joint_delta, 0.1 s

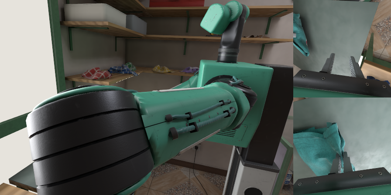R joints 54 21 -78 110 47 -88 85, 496 16 881, 21 15 -97, 4 99 16, 7. L joints 107 63 -138 117 -85 33 -138, 495 279 906, 15 -42 -89, 5 91 -42, 41. Torso joints 697. Base. Camera 178 726 1387, 25 -93 -28, -96 -28 5

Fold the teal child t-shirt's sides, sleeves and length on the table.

R500529511526511526499499 L499499500500498498501500 T501 B500500500
